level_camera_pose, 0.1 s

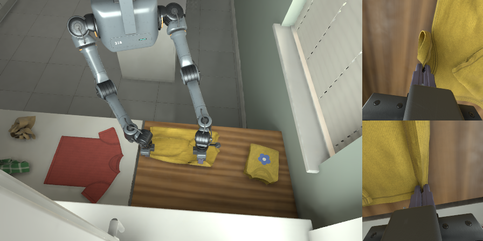R -136 1298 580, 0 100 0, -9 0 -100, 5. L 173 1250 523, 6 98 -20, 8 19 98, 5. Base. Camera 2093, 4 84 53, 100 -5 0
R466824395500600500491500400005 L543812381506598480508519598005 B500500500

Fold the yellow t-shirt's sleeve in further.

R466825396500600500491500400005 L543813381506598480508519598006
